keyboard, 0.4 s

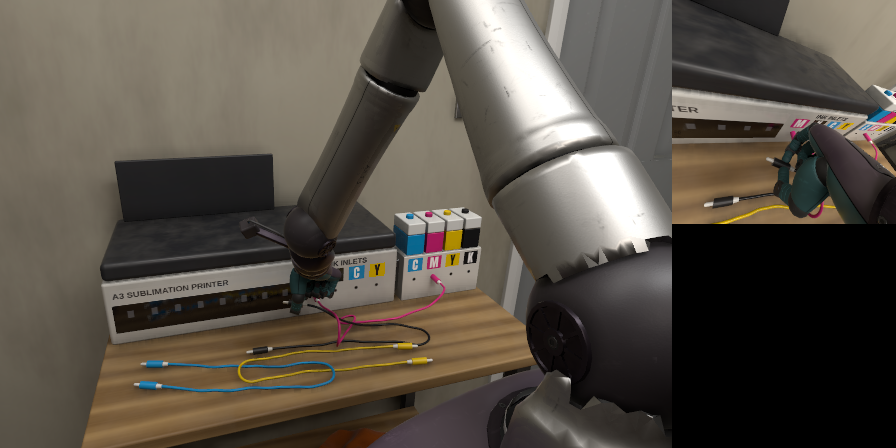R -59 432 712, -20 98 4, 24 1 97, 0, tips 17 36 106, 19 56 108, 7 45 63, -10 42 56, -22 41 51. Base. Camera 1296, 1 35 94, 100 -2 0

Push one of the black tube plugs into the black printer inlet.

> d26 r2 w8 e17
